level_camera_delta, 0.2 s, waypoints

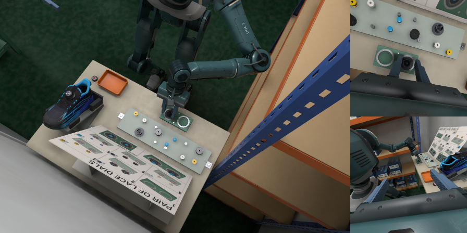R -386 768 748, 81 22 -54, -55 -2 -83, 110. L -10 968 369, -18 91 -37, -89 0 45, 33. Base. Camera 1015, 1 94 34, 100 -1 0

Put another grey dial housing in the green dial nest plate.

R500500500 L475484484500502500509 B500500500
